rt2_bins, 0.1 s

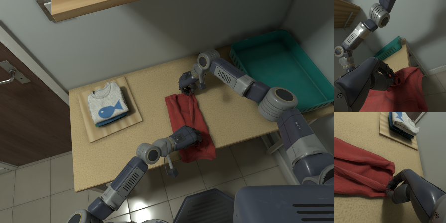R 648 -50 830, -8 -18 -98, 37 91 -20, 0, tips 15 42 123, 20 57 125, 5 57 125, -13 52 122, -28 54 109. L 395 8 853, 12 -43 -89, -24 86 -45, 0, tips 16 -45 123, 23 -60 126, 4 -55 125, -13 -51 122, -27 -52 109. Base. Camera 131 126 1687, 46 -4 -88, -26 -96 -9

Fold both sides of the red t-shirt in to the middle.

0 128 128 127 127 128 128 255 128 128 128 128 128 128 128 128 128 128 128 128 128 128 128 128 129 126 127 127 128 255 128 128 128 128 128 128 128 128 128 128 128 128 128 128 128 128 128 128
